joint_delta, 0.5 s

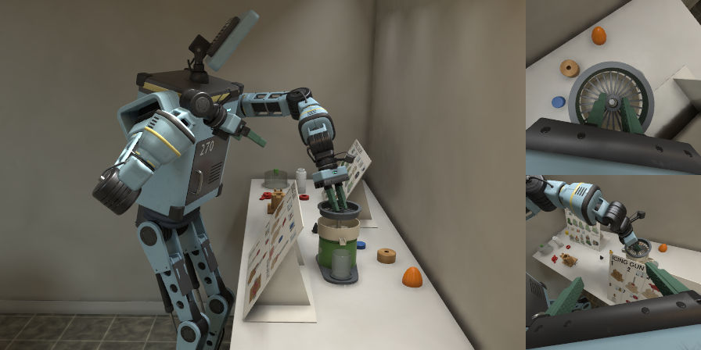R joints 37 65 15 136 -73 78 -4, 346 -253 424, 43 71 -56, 86 -52 0, 110. L joints 112 -3 -114 66 -91 52 45, 584 -94 198, 38 -21 -90, -48 -88 0, 26. Torso joints 493. Base. Camera 927 -1585 714, -36 89 -26, 93 38 1

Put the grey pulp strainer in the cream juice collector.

L466492482485474474511474 B500500500
